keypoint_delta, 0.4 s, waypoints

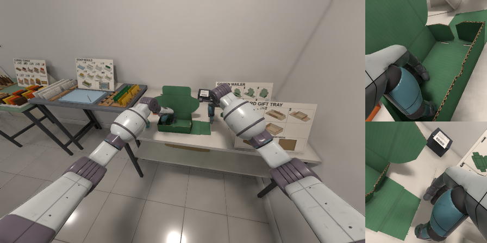R 197 544 644, 4 99 -13, 13 12 98, 61, tips 21 17 153, 30 99 155, 6 99 155. L -103 627 677, 1 100 -2, -67 0 -74, 56, tips 21 -20 153, 30 -96 154, 6 -96 154. Base. Head 4 42. Camera 1432, 0 67 74, 100 0 0

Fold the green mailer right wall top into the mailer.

R517507505500499501505500491t500500500i500500500m500500500 L500500500498501496504501503t500500500i500500500m500500500 B500500500
